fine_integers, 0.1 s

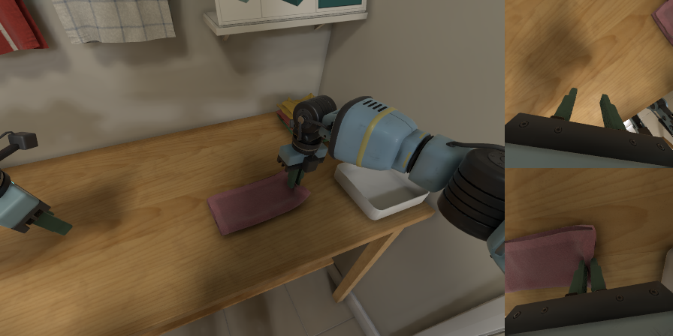R 624 -113 36, -5 10 -99, 42 -90 -11, 8. L 431 363 145, 21 -7 -97, -47 -88 -4, 43. Base. Head 0 45. Camera 192 0 521, 71 0 -71, 0 -100 0
62398,-11320,3619,-29621,-6620,371,820,43105,36299,14525,30131,-7619,3535,4332,0,0,0,-9,7839

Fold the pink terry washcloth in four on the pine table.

62925,-12557,3592,-29640,-6616,365,526,43108,36290,14519,30132,-7620,3532,4333,8,9,1,-9,7831
